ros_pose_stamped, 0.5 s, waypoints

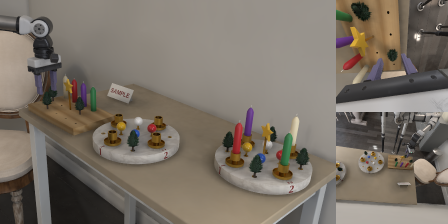R 590 88 104, 1 -1 -100, -100 0 -1, 50. Base. Camera -251 -1058 575, 76 54 -37, 59 -80 5
pose: {position: {x: 0.5904, y: 0.0880, z: 0.1042}, orientation: {x: 0.707, y: -0.708, z: 0.007, w: 0.001}}
gripper: {position: 0.0504}
base: {forward: 0.0000, left: 0.0000, turn_left: 0.000}

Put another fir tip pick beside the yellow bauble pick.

pose: {position: {x: 0.5894, y: 0.0873, z: 0.0573}, orientation: {x: 0.707, y: -0.708, z: 0.007, w: 0.001}}
